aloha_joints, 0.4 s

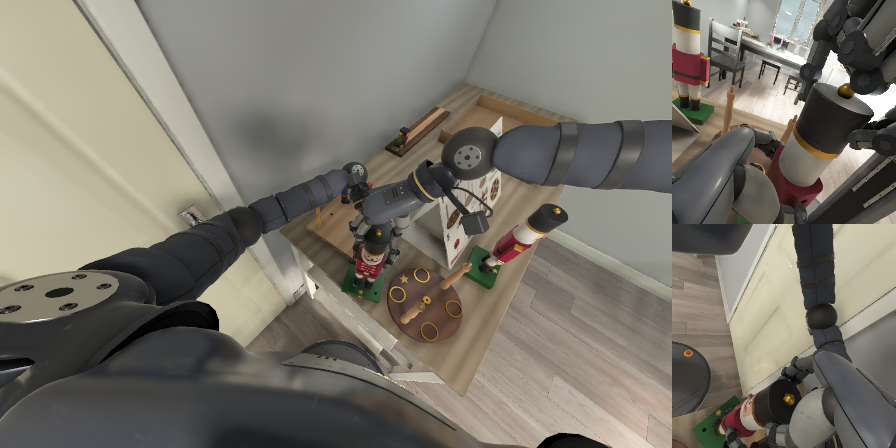R joints 109 29 -113 115 127 -41 -46, 372 9 292, 0 0 -100, -35 94 0, 45, tips 14 17 124, 24 77 125, 6 77 125, -10 43 56, -22 42 51. L joints 47 16 -57 71 109 -98 -25, 377 7 178, -83 4 -56, 4 100 0, 59, tips 16 -9 124, 24 -83 125, 6 -83 125, -10 -43 56, -22 -42 51. Torso joints 797. Base. Head 17 56. Camera 118 21 696, 53 16 -83, 29 -96 0
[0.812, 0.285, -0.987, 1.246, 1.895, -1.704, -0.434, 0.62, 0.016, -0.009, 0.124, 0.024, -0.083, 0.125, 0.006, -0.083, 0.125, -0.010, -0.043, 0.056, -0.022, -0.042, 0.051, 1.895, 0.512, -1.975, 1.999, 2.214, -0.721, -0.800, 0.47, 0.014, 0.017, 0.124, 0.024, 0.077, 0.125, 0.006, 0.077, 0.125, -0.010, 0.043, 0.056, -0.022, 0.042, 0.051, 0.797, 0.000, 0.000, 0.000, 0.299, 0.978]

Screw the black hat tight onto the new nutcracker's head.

[0.812, 0.284, -0.987, 1.245, 1.895, -1.704, -0.435, 0.46, 0.017, -0.040, 0.119, 0.023, -0.067, 0.123, 0.006, -0.069, 0.123, -0.011, -0.043, 0.056, -0.022, -0.042, 0.051, 1.894, 0.514, -1.974, 1.996, 2.215, -0.723, -0.802, 0.38, 0.014, 0.016, 0.124, 0.024, 0.076, 0.125, 0.006, 0.076, 0.125, -0.011, 0.044, 0.056, -0.022, 0.042, 0.051, 0.797, 0.000, 0.000, 0.000, 0.299, 0.978]
